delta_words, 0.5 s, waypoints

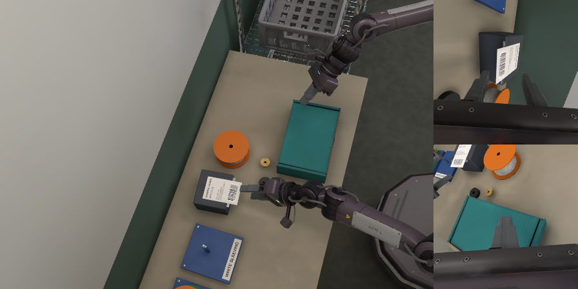R 109 1285 702, -59 71 -39, -19 35 92, 0. L -79 1326 415, -86 47 21, -46 -88 12, 53. Base. Camera 1441, -12 91 40, 99 14 0

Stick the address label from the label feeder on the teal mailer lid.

R right 1 L left 38 down 24 away 14 tipaway 1
